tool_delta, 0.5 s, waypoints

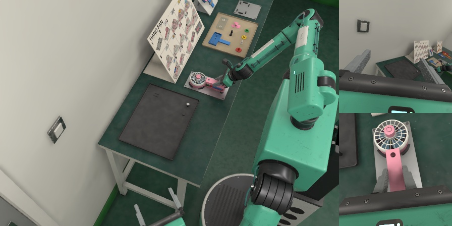R 278 1465 1150, -58 78 25, 39 0 92, 31. L -37 1050 342, -41 7 91, 90 -13 41, 110. Base. Camera 1526, 1 84 54, 100 -1 0

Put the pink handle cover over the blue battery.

R491499513500500500470 L500500500 B500500500
